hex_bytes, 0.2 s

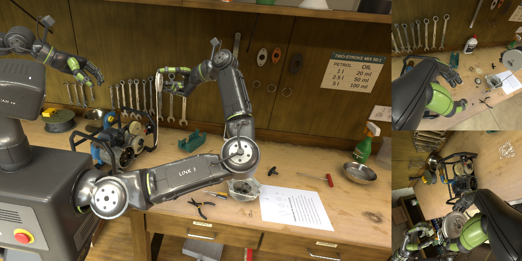R -94 257 777, -100 2 0, 2 83 56, 58, tips 15 8 124, 24 78 125, 6 84 126, -10 43 56, -22 41 51. L -317 278 762, 71 65 -28, -27 -11 -96, 32, tips 15 -24 125, 23 -70 126, 6 -70 125, -10 -40 66, -21 -39 60. Camera 770, 3 50 86, 100 -7 0

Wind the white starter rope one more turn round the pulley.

6C886861879389A81B8C5800800800800800800800800800800800800800800800803800804800800800AA2800800800800800800800800800800800800800800800
